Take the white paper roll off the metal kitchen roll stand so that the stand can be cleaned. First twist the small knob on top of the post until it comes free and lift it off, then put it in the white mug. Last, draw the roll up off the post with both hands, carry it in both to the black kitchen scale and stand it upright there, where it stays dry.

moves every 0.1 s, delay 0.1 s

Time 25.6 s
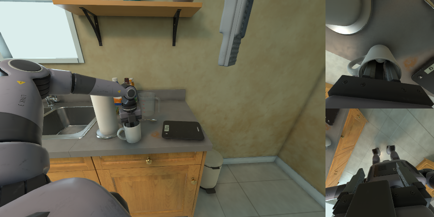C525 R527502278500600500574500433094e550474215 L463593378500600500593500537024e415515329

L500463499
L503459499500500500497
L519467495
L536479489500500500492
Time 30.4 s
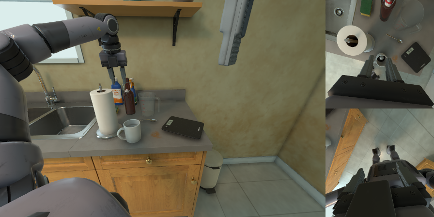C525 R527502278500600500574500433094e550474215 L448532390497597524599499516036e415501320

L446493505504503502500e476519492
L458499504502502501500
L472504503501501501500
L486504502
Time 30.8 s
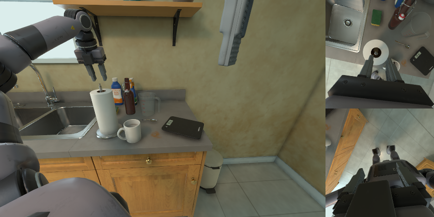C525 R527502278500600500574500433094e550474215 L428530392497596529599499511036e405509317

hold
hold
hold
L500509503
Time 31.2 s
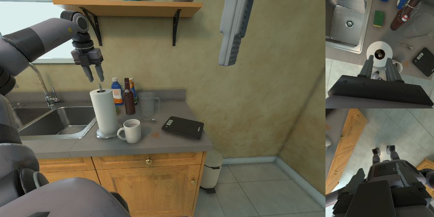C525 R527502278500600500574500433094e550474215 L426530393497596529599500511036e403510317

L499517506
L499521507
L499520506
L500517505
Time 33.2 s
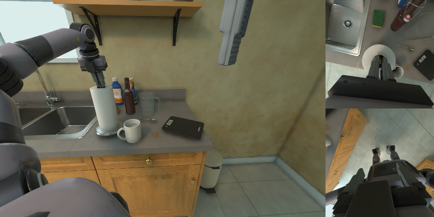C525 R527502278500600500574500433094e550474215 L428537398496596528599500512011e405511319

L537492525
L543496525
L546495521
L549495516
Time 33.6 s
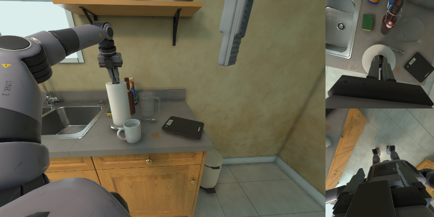C525 R527502278500600500574500433094e550474214 L444535408497596528599500512011e422503326

L550495511
L550496504501501500500
L549496497
L547495488
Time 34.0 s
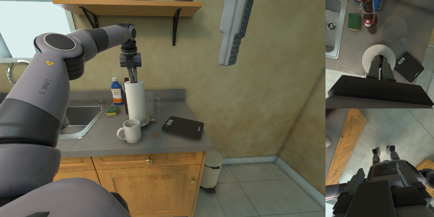C525 R527502278500600500574500433094e550474214 L465535412497596529599500511011e441502331

L546495481e513494497
L542495472
L537496466e495492493
L530496461e490492493
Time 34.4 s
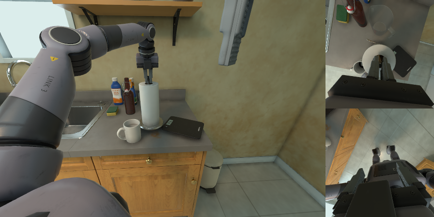C525 R527502278500600500574500433094e550474214 L484535404497595530599500511011e446499330

L525496458499500500500e488495495
L520496460
L515497463
L511498464
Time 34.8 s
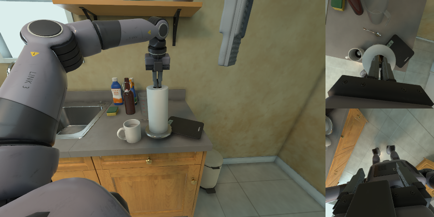C525 R527503278500600500574500433094e550474214 L495535387496596529599500511011e442497327

L508498465
L506499470
L505502477
L503506487
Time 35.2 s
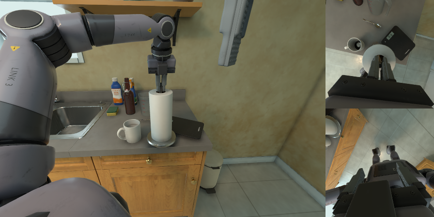C525 R527502278500600500574500433094e550474215 L498536374497596529599500511011e438493324

L501510494
L500511498
L500510498e497506505
L500504498e498505504
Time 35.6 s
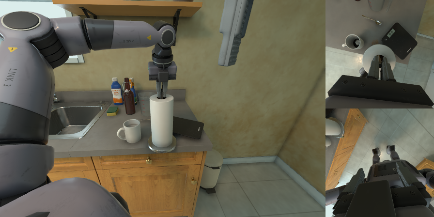C525 R527503278500600500574500433094e550474214 L499542372497595530599500511011e436494324

Le499503501
hold
hold
L500497499500500500500
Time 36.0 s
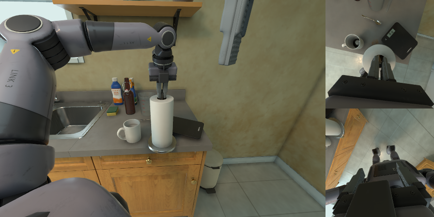C525 R527502278500600500574500433094e550474215 L499542372496595530599500511011e436495325

hold
hold
hold
L500496499
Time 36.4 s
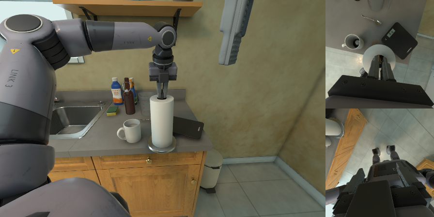C525 R527502278500600500574500433094e550474215 L499541371496595530599500511011e436495325

hold
hold
hold
L500496498500500500525
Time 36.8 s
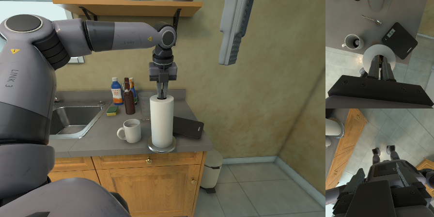C525 R527502278500600500574500433094e550474215 L499541371496595530599500511011e436495325

L500499499
hold
hold
R500500500500500500493
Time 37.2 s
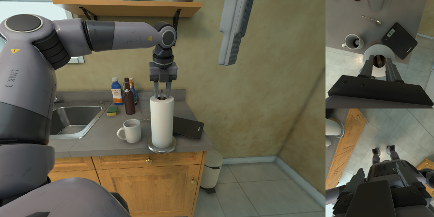C524 R527502278500600500574500433094e550474215 L499541372496595530599500511036e436495325

R498505505500503504500 L499497498
R496513511501508510478e519505506 L499488495499499500508
R493524519502514517500 L493480491499500494500
R491532527503520523463 L482477488499502487513
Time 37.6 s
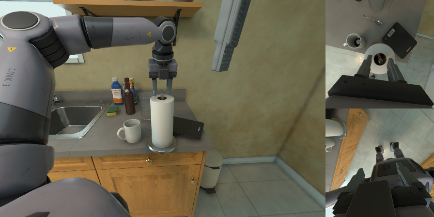C525 R526506281490600501568508428088e553475216 L499537370497595530599499512044e436494324

R487536532503523527500 L468480487499504479500
R487537534504524529488 L459486487499504474512
R489536535504524529500e534514502 L458492489499505471500
R491534534504523528500e530515504 L461497491498505471500
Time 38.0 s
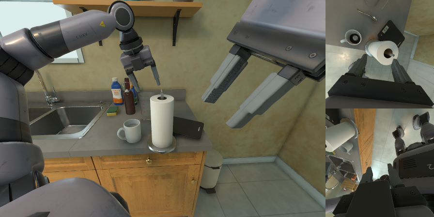C525 R521522295455588516532533411045e568480218 L485530364531591528594466506069e413505321

R492533534504522527492e529518507 L466502496498505471509
R493533534504523528500e530524510 L475508503498505470500
R494534536503524529497 L484514512498506470503
R495535537503524529500 L493522521498505470500e512575496
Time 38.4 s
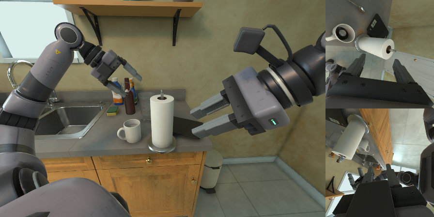C524 R517537309433563540486541410034e581488221 L472531364570568521570428501081e399544323

R496535537504524529500 L502527528499504471500
R497534535504524527500 L509529531499504475500
R498533533504523526500 L514529532499503478500
R498533532503522526500e514592524 L516528531499503480500
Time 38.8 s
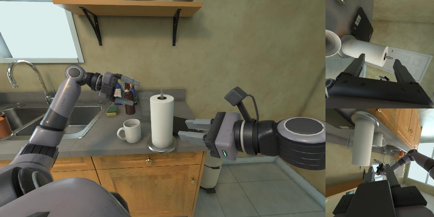C525 R515551325432531566441530425034e594510231 L474542376593535514535406499081e405572320

R499533533503522525500e500596520 L516528530499503481500e512515501
R496529538504520523500e483591519 L519527527500502482500e529525503
R490524543503517520500e465581519 L524526522500501484500
R488517540502511513500 L527520514499501489500
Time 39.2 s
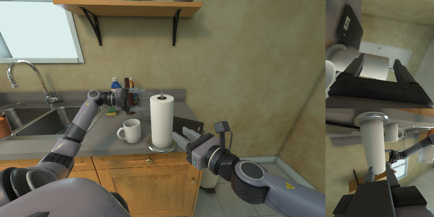C524 R513564340448505586415507448034e595549241 L483554388599507510507400499081e414583320

R488508530501505506500 L522512506499501495500
R491501517 L514505500500500498500
L507502499
hold
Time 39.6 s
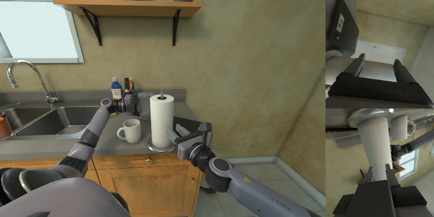C525 R509567351454500589411499454034e581564247 L491559390600500509500400500081e424589321

hold
R499500502
R496500507 L502500495
R492500512 L505500490
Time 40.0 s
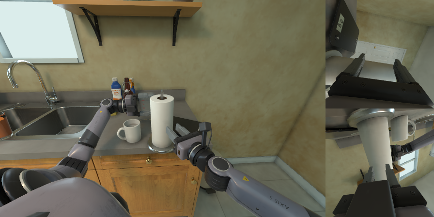C525 R509567352454500589411500454034e581564247 L492559390600500509500400500081e424589321

R491500512 L506501488
R493500510 L506500488
R496500507 L507500488
R498500505 L506500488
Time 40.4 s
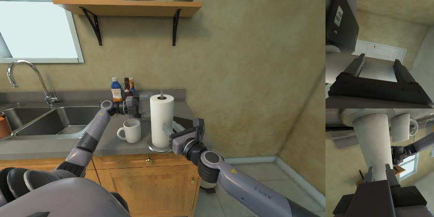C525 R506567357454500589411500454034e575564250 L494559384600500509500400500081e423592318

R498500504 L506500489
R498500504 L505500491
R497501504500500500500 L505501492
hold
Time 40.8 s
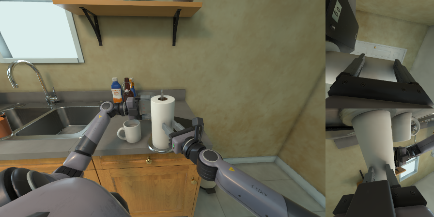C525 R506567358455500589411500455034e574564251 L495559381599500511500400500081e422593316

R496500503
hold
hold
R497498502 L503498497
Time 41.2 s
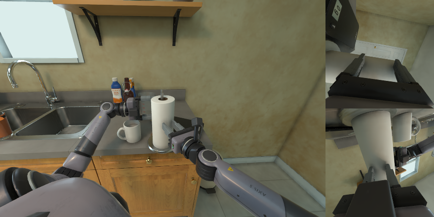C525 R505567358455500589411500455034e573564251 L496559381599500511500400500081e422594315

R497492502e497491501 L503492497e503493501
R497483501e497483501 L502483497e503484501
R497475500e498476501 L502476497e502478501
R497473501e499474502 L502474497e501476502
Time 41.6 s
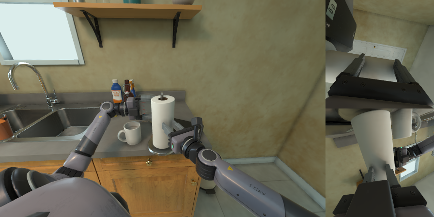C525 R505567358455500589411500455034e573565251 L496558380599500510500400500081e422595315

R498473501e499473502 L503475498e500476502
R498476501e499477501 L503478497e501478501
R498483501e497484500 L502485497e502482498
Re496493500 L502494497e502490498
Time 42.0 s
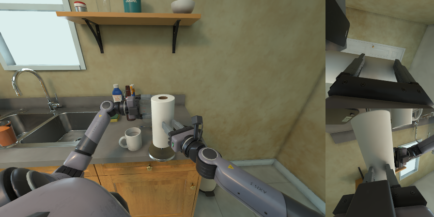C525 R505566358455500589411500455034e573564251 L496557380599500510500400500081e422594316

R497498501
hold
hold
hold
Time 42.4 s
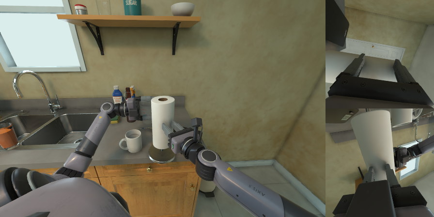C525 R505568358455500589411500455034e573564251 L496559380599500510500400500081e422594315

R498488501501499500500 L502489497
R498477501502499501500 L502478498
R498466500503500501500 L502467497
R497458500503500501500 L502460497
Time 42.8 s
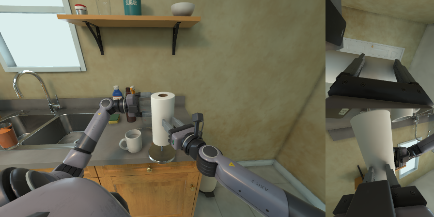C525 R505562358455499589411500455034e574561252 L496553380599500510500400500081e422592317

R497452500503499502500 L502454497
R498450500504499502500 L502451497e499474520
R498449501505499502500 L502450497e500472520
R498449501504499502500 L501451497e499470519
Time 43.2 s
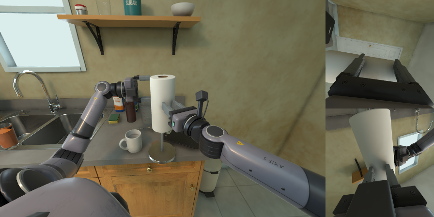C525 R505542358455494589411500455034e576548253 L496533380600500510500400499081e420582324

R497449500504499502500 L501451497
R498449500504500502500 L502451498
R503454503504501502500 L507456501499502499500
R509463507503502502500 L514464505499503499500
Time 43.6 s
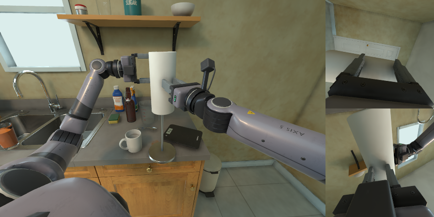C525 R506521358456488589410500455034e575534253 L497513381600501509501400499081e419568332

R521478513502504501500 L527479512499505499500e531481519
R530492518501506500500 L538494518499507499500
R536504521500507500500 L543505521499508499500
R535511520500507500500 L543511520499508499500
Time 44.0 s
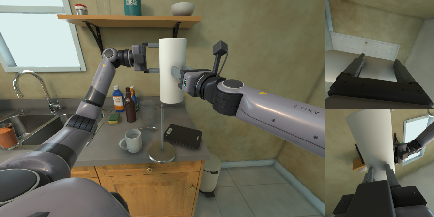C525 R516514364463486592407500462034e575528252 L509506387600500502500400500081e431558340

R532519518499506500500 L540519518500507499500
R530524518497506499500 L538525516500506500500
R529529518497506499500 L536530516499506500500
R526531516497505499500 L533531515499506500500
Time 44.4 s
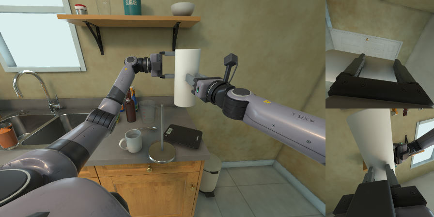C525 R530523371472490595404500472034e575533253 L525515395600500492500400499081e447555343

R523535515496504499500 L530536512499505500500
R519538512496504499500 L525540510500504500500
R512544509496502499500 L518544506500504499500
R507546506496501499500 L511545503
